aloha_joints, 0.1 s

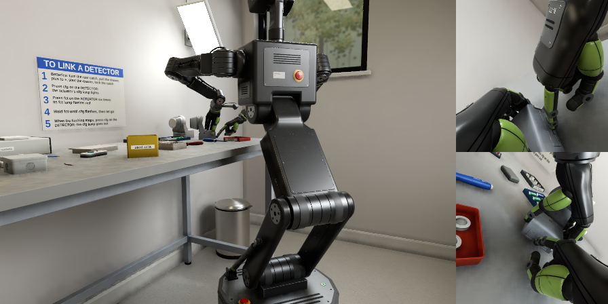R joints 67 23 -82 72 97 -43 -38, 541 7 847, 3 14 -99, 27 95 14, 0, tips 33 78 94, 32 125 114, 6 40 64, -10 37 59, -22 37 54. L joints 94 28 -116 97 46 -59 70, 555 108 885, 7 22 -97, -96 27 -1, 76, tips 13 -1 126, 20 -92 126, 3 -92 125, -13 -92 122, -27 -92 108. Torso joints 427. Base. Camera -1169 640 988, 93 -34 -12, -34 -94 -1
[1.642, 0.484, -2.023, 1.696, 0.810, -1.026, 1.218, 0.79, 0.013, -0.001, 0.126, 0.020, -0.092, 0.126, 0.003, -0.092, 0.125, -0.013, -0.092, 0.122, -0.027, -0.092, 0.108, 1.174, 0.404, -1.437, 1.257, 1.693, -0.757, -0.664, 0.00, 0.033, 0.078, 0.094, 0.032, 0.125, 0.114, 0.006, 0.040, 0.064, -0.010, 0.037, 0.059, -0.022, 0.037, 0.054, 0.427, 0.000, 0.000, 0.000]

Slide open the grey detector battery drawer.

[1.637, 0.479, -2.025, 1.693, 0.826, -1.019, 1.209, 0.63, 0.015, -0.037, 0.124, 0.021, -0.072, 0.126, 0.004, -0.078, 0.124, -0.012, -0.083, 0.122, -0.027, -0.092, 0.108, 1.187, 0.384, -1.491, 1.242, 1.639, -0.782, -0.610, 0.00, 0.033, 0.078, 0.094, 0.027, 0.112, 0.121, 0.006, 0.040, 0.064, -0.010, 0.037, 0.059, -0.022, 0.037, 0.054, 0.426, 0.000, 0.000, 0.000]
